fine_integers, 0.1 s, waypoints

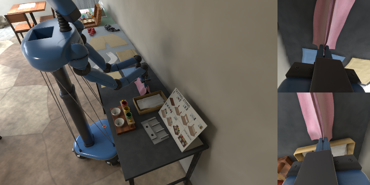R 597 10 914, 6 1 -100, 100 4 7, 5. L 590 181 914, 7 0 -100, -100 -4 -7, 7. Base. Camera 191 -1201 2015, 19 71 -68, 96 -29 -3
59722,951,91414,21436,22369,768,536,58997,18124,91386,-22328,21365,-778,746,0,0,0

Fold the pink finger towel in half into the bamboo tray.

59667,1059,94178,21312,22243,973,0,58963,18326,94126,-22217,21258,-912,515,-1,-1,3
